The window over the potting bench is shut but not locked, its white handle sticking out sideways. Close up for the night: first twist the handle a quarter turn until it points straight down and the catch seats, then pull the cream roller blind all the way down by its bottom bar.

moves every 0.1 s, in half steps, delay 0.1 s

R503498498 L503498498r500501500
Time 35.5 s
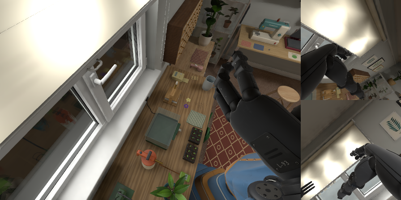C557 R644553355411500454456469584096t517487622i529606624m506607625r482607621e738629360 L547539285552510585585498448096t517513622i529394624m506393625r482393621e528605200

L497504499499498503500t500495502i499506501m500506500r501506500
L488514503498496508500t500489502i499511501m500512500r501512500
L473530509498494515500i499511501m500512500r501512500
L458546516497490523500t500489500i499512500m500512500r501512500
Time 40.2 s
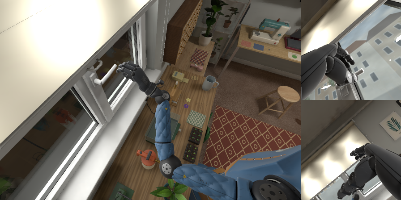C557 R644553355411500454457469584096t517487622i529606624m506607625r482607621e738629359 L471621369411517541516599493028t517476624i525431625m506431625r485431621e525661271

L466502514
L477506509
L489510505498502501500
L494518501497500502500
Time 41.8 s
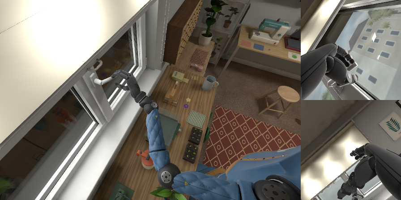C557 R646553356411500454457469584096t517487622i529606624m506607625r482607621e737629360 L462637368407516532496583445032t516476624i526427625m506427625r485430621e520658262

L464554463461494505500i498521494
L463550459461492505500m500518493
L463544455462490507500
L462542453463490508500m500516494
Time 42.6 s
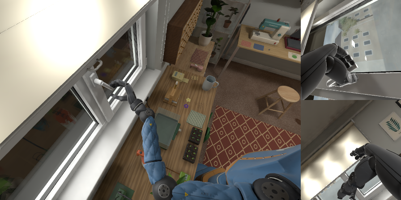C557 R646553356411500454457469584096t517487622i529606624m506607625r482607621e737629360 L457646358403512519487542410027t517476624i525433624m506432624r486433620e515650249

L455520441465486512500i499515496
L454516436465486512500m500514495r500502500
L453510435467486511500i499514496
R493496488 L451506434470486511500r500501500
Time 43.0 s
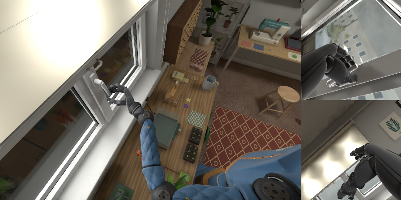C557 R646554356411500454457469584096t517487622i529606624m506607625r482607621e737628360 L454648352401506514488518402027t517476624i525433624m506432624r486432621e514645244

L452502436474486511500
L454500439479486508500i499513496
L457498444484486505500m500514495r500501499
L455498445490486503500
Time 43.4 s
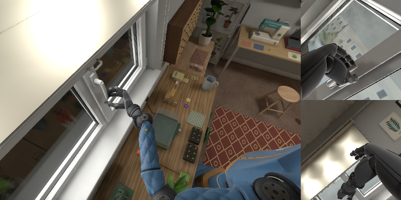C557 R646554357411499454457469585096t517487622i529606624m506607625r482607621e738628360 L452648347401500512488499401029t517476624i526430625m506430625r485431621e513642240

L455498448495486503500
hold
Li498518496m500518495
Li498519496m500519494r500502500
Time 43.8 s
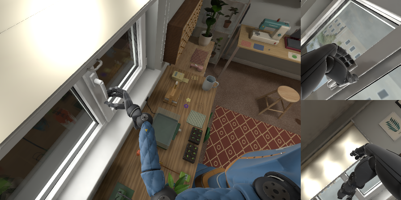C557 R646554357411499454457469585096t517487622i529606624m506607625r482607621e738628360 L452647347401499512488496401031t517476624i526428625m506428625r485431621e513641239

L456498454t500503500i499517496m500516494r500498500
L461498463500484500500t500507500i499513497m500512495r500495500
L468498475r499494500
L478498487503488501500i499512497m500511495r500495500
L489498497504490500500m500510496
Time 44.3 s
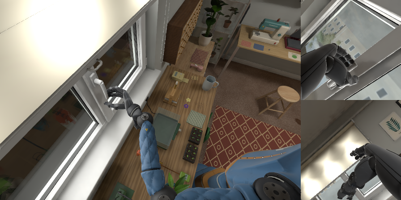C557 R646553356411500454456469584096t517487622i529606624m506607625r482607621e737628360 L452647347401500510490497401037t516481624i526428625m506428624r485426621e513642241

L504498502504490500500i499509498m500508497
R499498498 L518498503504492500500i499507498m500506498
R503498498 L535494500508498498500i500504499m500503499e501502509
L547490493514500496500i500497501m500497501e499496491
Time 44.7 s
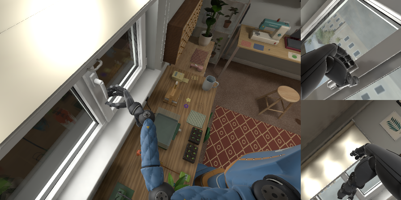C557 R644553355411500454456469584096t517487622i529606624m506607625r482607621e738629360 L453648348400500506494500400031t516482624i525435623m506434622r485424621e513644245

L558480484523500491500i501490502m500491503
L562468479529502487500i501489502m500490503
L554458474532502488500
R501498497 L542450470534502486500
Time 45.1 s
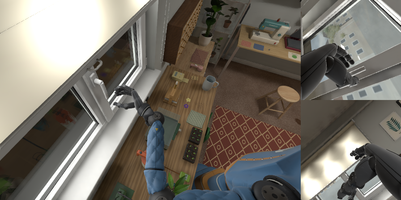C557 R645553355411500454457469584096t517487622i529606624m506607625r482607621e738629359 L465644346400506508494517402038t516483624i526428624m506428624r485424621e513642240

L536446471534502486500
L531444474534502486500
L526442477534502486500
L524440478535502488500
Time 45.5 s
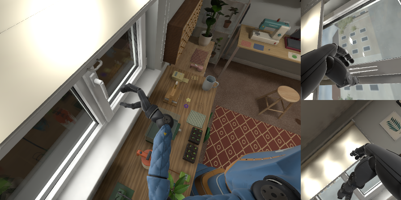C557 R644553355411500454456469584096t517487622i529606624m506607625r482607621e738629360 L473633340402514512495542410041t516483624i526425625m506425624r485424621e513640234

L520440479535500488500
L516440481534502486500
L514440480534502486500
L511438479534502486500
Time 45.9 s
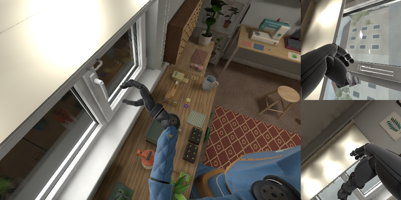C557 R644553355411500454456469584096t517487622i529606624m506607625r482607621e738629360 L477621337404520518499565424041t516483624i526425625m506425624r485424621e513637232

L509438480534502486500
L506438482532502488500
L504438484532502488500
L501436483535502488500
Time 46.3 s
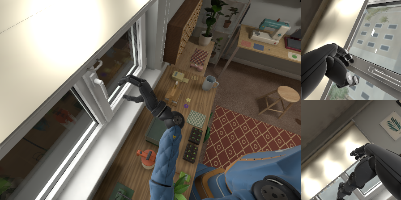C557 R644553355411500454456469584096t517487622i529606624m506607625r482607621e738629360 L479608333406524525506582443041t516483624i526425625m506425624r485424621e513636231

L497434483535502488500
L493432485534502486500e497492518
L488430488534502486500
L480432491532502488500t500495500i500503500m500503500r500503500
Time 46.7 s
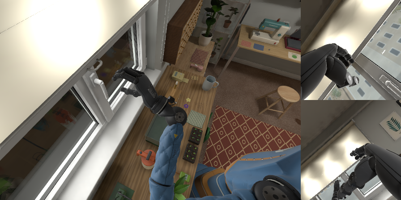C557 R644553355411500454456469584096t517487622i529606624m506607625r482607621e738629360 L478594330409526533515593466041t516483624i526425625m506425624r485424621e513635233

L471444499530502489500t500493500i500505500m500505500r500505500
L465456505525502492500t500493500i500505500m500505500
L462472511514502496500t500494500i500505500m500505500r500505500
L463486513t500495500i500505500m500505500r500505500
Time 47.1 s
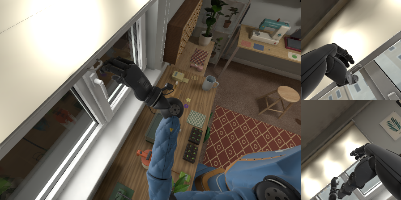C557 R644553355411500454457469584096t517487622i529606624m506607625r482607621e738629360 L471582331412526541523597487031t516477624i526429625m506429624r485428621e513635240

L470494511t500495500i500505500m500505500r500505500
L479496508t500496500i499505500m500505500r500505500
L492496502t500495500i499505500m500505500r500505500
Lt500495500i499506500m500505500r500505500
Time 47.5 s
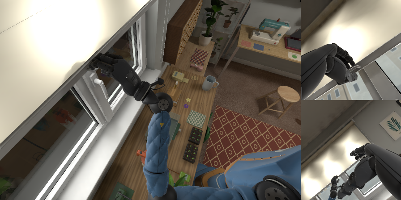C557 R644553355411500454456469584096t517487622i529606624m506607625r482607621e738629360 L463581334413526541523597489020t517471624i525435625m506435625r486434621e513635244

L503496498t500495500i499506500m500505500r500505500
Lt500495500i499506500m500505500r500505500
Lt500495500i500501500m500505500r500505500
Lt500494500m500500499r500505500
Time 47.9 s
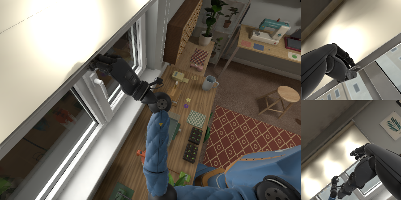C557 R644553355411500454456469584096t517487622i529606624m506607625r482607621e738629360 L463580334413525541523597489008t517465624i525441625m506440625r486440621e513635245

Lt500498499i500503499m500501499r501506500
Lt501489496i499510497m500504498
Lt503479491i499516494m500508497r500504498
Lt504472487i499518493m500509496r500506498
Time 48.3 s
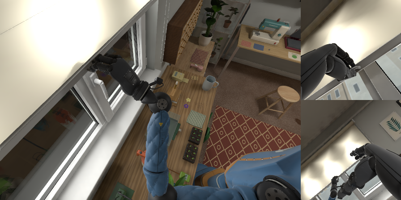C557 R644553355411500454457469584096t517487622i529606624m506607625r482607621e738629360 L463581334413525541523597489005t516463624i524442625m506442624r487444622e513635245

L503500498
L505512497m500508497r500504498
L503530498501500497500r500505498
L503554498
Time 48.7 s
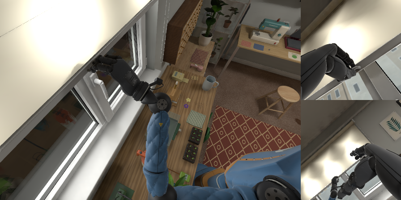C557 R644553355411500454456469584096t517487622i529606624m506607625r482607621e738629360 L463582334412525541523597489002t516461623i524443625m506443624r487445621e513636244

L503576498498500497500
L502592499497500495500
L502600499499500494500
L502604499498500492500e502510473
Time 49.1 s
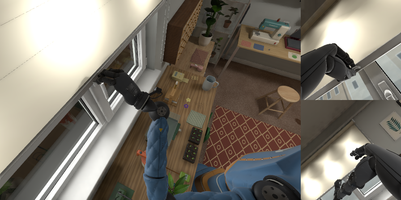C557 R644553355411500454456469584096t517487622i529606624m506607625r482607621e738629360 L463598334413528541525596488002t516461623i524443625m506443625r487444621e513639238

L502606499498500492500e502506480
L502604499496500493500
L502604499496500493500
L502604499498500492500
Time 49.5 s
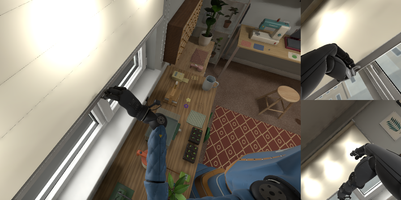C557 R644553355411500454456469584096t517487622i529606624m506607625r482607621e738629360 L463622334415533540530594486002t516461623i524443625m506443625r487444621e513640232

L502604499498500492500
L503604501498500492500
L503604501498500492500
L503604501498500492500
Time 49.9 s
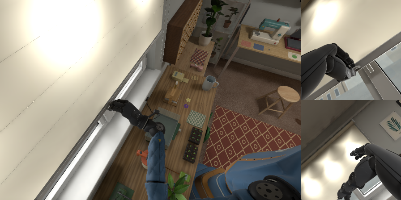C557 R644553355411500454456469584096t517487622i529606624m506607625r482607621e738629360 L463645334416538539534593484002t516462623i524443625m506443625r487444621e514645232

L503604501496500493500e506530513
L503606501496500493500
L503604501498500492500
L503604501498502492500
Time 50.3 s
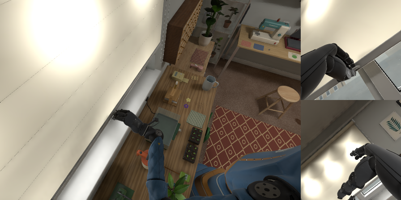C557 R644553355411500454456469584096t517487622i529606624m506607625r482607621e738629360 L463669334418543538538591482002t516462623i524443625m506443624r487444621e515652234

L503602501498502492500
L503604501498500492500
L503602501499500494500e518546529
L503590501e518540529
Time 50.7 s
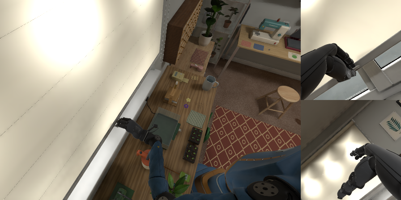C557 R644553355411500454456469584096t517487622i529606624m506607625r482607621e738629360 L463693334420547537543588480002t516462623i524444625m506444624r487445621e519662238

L503572501500500496500
L503556501
L503542501
L503532501
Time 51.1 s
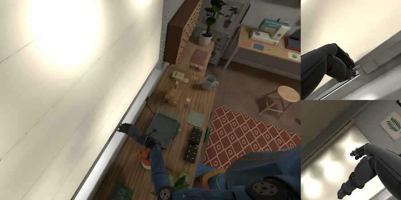C557 R644553355411500454456469584096t517487622i529606624m506607625r482607621e738629360 L463710334421549537545587479002t516463624i524444625m506444624r487445621e522670243

L503528501t505472487i499515493m500506497r500506497
L503524501
L504522502499502498500
hold
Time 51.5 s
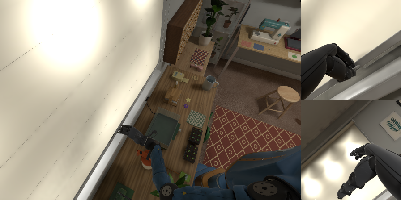C557 R645553355411500454457469584096t517487622i529606624m506607625r482607621e738629360 L463716334421548537544588480002t516462623i524443625m506443624r487444621e525674246

L503520501t504474488i499517493m500508496r500504498
hold
hold
L501512502t503480492i499514495m500507497r500503499
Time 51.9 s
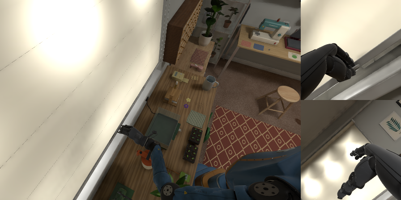C557 R645553355411500454457469584096t517487622i529606624m506607625r482607621e737629360 L463716334420548537543588480002t516460623i524442625m506442624r486442621e525675246

L501506502t501493498i500505498m500503499r500501500
L501502502t500501500i500499500m500499500r500499500
L501498502t500501500i500499500
L501494502t500502500i500498500m500498500r500498500
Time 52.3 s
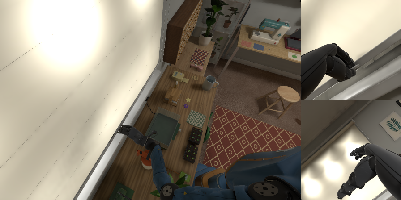C557 R645553355411500454457469584096t517487622i529606624m506607625r482607621e737629360 L463716334421549537544587479004t516461623i525441625m506441625r486441621e525674246

L503492501t500502500i500498500m500498500r500497500
L514490496t500507500i500495500m500494500r500495500
L526490489t501512500i501489499m500490500r499490500
L540488478t501516500i501485499m500487500r499490500
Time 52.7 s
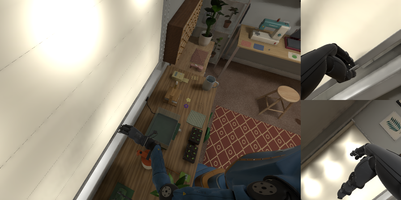C557 R644553356411500454456469584096t517487622i529606624m506607625r482607621e737629360 L464716334422550537545587479011t516465623i525437625m506438625r486438620e524673244

L554482470t501516500i501487500m500487500r499486501
L568470466m500492500
L572460464i500498500e489476470
L565452468e486470473
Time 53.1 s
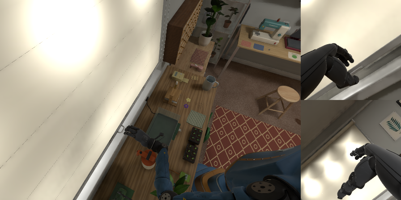C557 R644553355411500454456469584096t517487622i529606624m506607625r482607621e738629360 L476713329422550537545587479043t517482623i526422625m506423625r485424621e523671237

L556450473e488472477
L545452478e491476485
L532456483
L522468489
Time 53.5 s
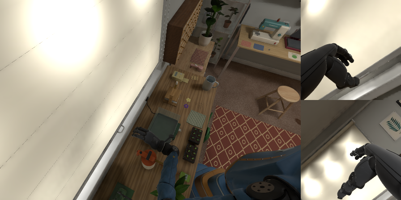C557 R644553355411500454456469584096t517487622i529606624m506607625r482607621e738629360 L488703323422550537545587479046t517485623i526422625m506422625r485422621e520664232

L514478492
L509488495
hold
hold
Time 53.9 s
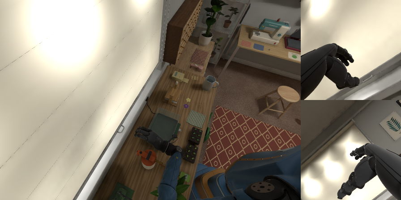C557 R644553355411500454456469584096t517487622i529606624m506607625r482607621e738629360 L491698321422550537545587479046t517485623i526422625m506422625r485422621e519662230

hold
hold
L502496499
hold
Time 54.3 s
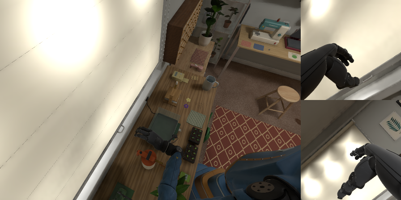C557 R644553355411500454456469584096t517487622i529606624m506607625r482607621e738629360 L491698321422550537545587479046t517485623i526422625m506422625r485422621e519662230

hold
hold
hold
hold
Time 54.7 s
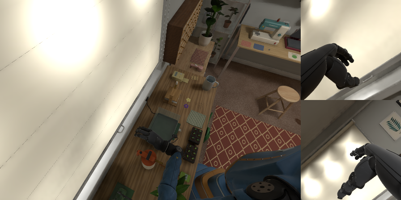C557 R644553355411500454456469584096t517487622i529606624m506607625r482607621e738629360 L491698321422550537545587479046t517485623i526422625m506422625r485422621e519662230

done
